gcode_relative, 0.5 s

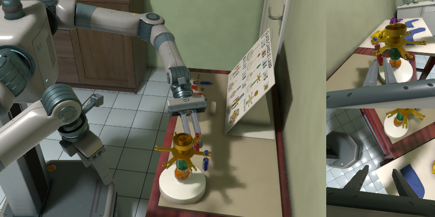R 387 -508 245, 14 15 -98, 71 -71 -1, 75. L 659 -306 140, 20 -88 -42, -97 -23 1, 17. Camera 592 -1168 988, -3 78 -63, 100 2 -2

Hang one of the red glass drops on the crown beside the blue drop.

T2 G91 G1 X9.6 Y-14.1 Z-8.8 A0.0 B0.0 C0.0 S13.5
